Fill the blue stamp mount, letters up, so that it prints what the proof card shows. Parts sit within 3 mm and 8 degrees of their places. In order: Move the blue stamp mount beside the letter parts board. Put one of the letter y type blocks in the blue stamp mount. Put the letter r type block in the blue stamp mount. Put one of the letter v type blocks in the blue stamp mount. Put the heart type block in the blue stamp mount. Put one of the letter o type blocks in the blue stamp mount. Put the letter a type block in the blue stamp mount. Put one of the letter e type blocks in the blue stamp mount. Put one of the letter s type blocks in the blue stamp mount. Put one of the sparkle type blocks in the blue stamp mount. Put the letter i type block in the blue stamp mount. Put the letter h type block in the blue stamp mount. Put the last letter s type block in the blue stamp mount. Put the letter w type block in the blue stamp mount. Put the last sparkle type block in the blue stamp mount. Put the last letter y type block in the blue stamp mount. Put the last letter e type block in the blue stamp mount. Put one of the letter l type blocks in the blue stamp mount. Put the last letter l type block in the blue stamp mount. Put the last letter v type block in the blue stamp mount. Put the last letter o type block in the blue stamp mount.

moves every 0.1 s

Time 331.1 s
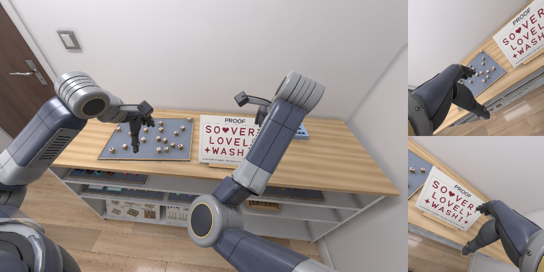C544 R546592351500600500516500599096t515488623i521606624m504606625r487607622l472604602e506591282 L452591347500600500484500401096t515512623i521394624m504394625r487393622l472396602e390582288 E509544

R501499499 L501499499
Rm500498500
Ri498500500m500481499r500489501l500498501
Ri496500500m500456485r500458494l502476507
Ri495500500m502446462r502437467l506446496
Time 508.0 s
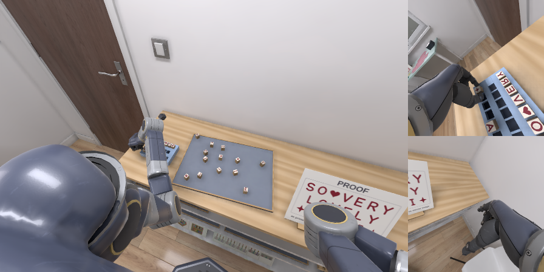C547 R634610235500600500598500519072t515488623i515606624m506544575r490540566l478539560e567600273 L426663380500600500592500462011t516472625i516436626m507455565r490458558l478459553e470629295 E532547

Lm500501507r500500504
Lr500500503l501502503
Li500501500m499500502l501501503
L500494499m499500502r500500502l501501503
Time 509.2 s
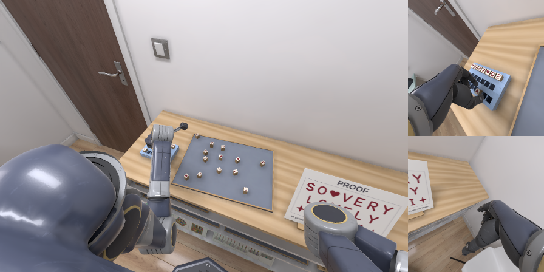C547 R634610235500600500598500519072t515488623i515606624m506544575r490540566l478539560e567600273 L453655373499600500555501417013t516473624i515433626m506457574r490460566l478461560e468634279 E532547

L546501487500530499500
L546500487500530499500
L546500487500530500500
L546500487500530500500
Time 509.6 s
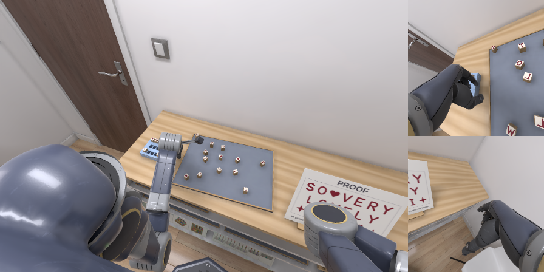C547 R634610235500600500598500519072t515488623i515606624m506544575r490540566l478539560e567600273 L473655367499600500512501401013t516473624i515433626m506457574r490460566l478461560e465635270 E532547

L545501486499530499500
L545501487500530499500
L546501487500530499500
L546501487500530500500
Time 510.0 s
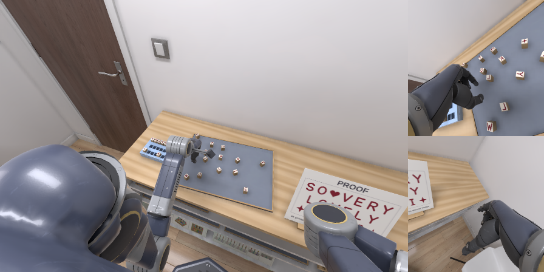C547 R634610235500600500598500519072t515488623i515606624m506544575r490540566l478539560e567600273 L494656362499600500467500406013t516473624i515433626m506457574r490460566l478461560e464635269 E532547

L546500487500530500500
L545500487500530499500
L545501486500530499500
L545500487500530500500
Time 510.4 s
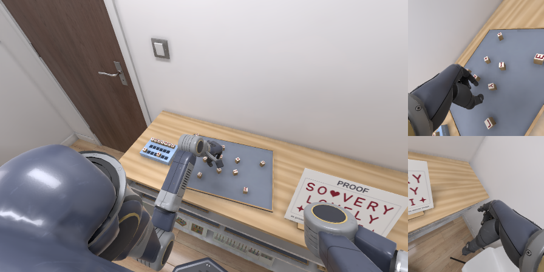C547 R634610235500600500598500519072t515488623i515606624m506544575r490540566l478539560e567600273 L514657356500600501429500430013t516473624i515433626m506457574r490460566l478461560e465634273 E532547

L546500487500530500500
L544501487500528500500
L540501488499526500500
L531504491499521499500
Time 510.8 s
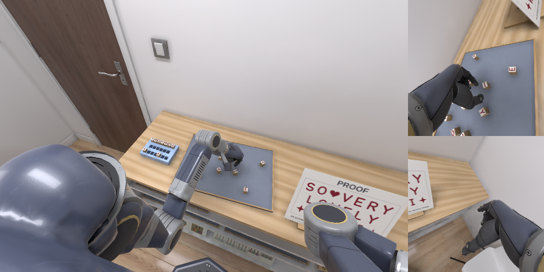C547 R634610235500600500598500519072t515488623i515606624m506544575r490540566l478539560e567600273 L531657351499600500408499461013t516473624i515433626m506457574r490460566l478461560e471633281 E532547

L519509494500513499500
L509510496500507499500
hold
hold
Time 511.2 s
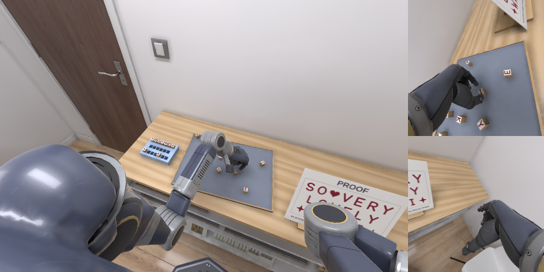C547 R634610235500600500598500519072t515488623i515606624m506544575r490540566l478539560e567600273 L536660350500600500403500474013t516473624i515433626m506457574r490460566l478461560e472632284 E532547

L499500500
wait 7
L499499500
hold
hold
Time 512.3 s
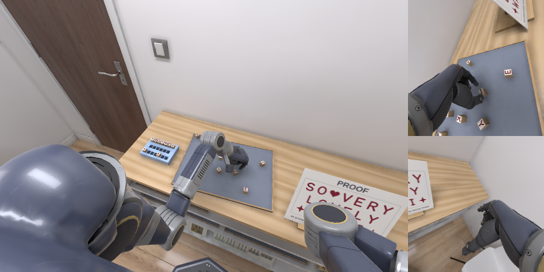C547 R634610235500600500598500519072t515488623i515606624m506544575r490540566l478539560e567600273 L536660350500600500404500473013t516473624i515433626m506457574r490460566l478461560e472632284 E532547

L499500499
hold
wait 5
L498505499i500499500
L498511499501499500500
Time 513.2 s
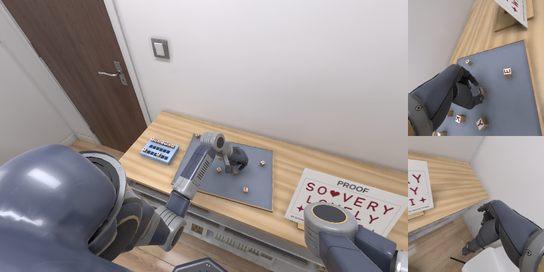C547 R634610235500600500598500519072t515488623i515606624m506544575r490540566l478539560e567600273 L536662350500600500404500473013t516473624i515433626m506457574r490460566l478461560e472632283 E532547

L498513499
L499512499
L499507500
hold
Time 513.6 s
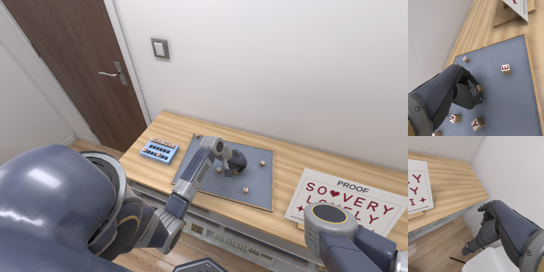C547 R634610235500600500598500519072t515488623i515606624m506544575r490540566l478539560e567600273 L536666350500600500404500473014t516473624i515433626m506456574r490460566l478461560e471633282 E532547

hold
L500499499
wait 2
Lt499496501i500506500
hold
Lt500496500i500506500
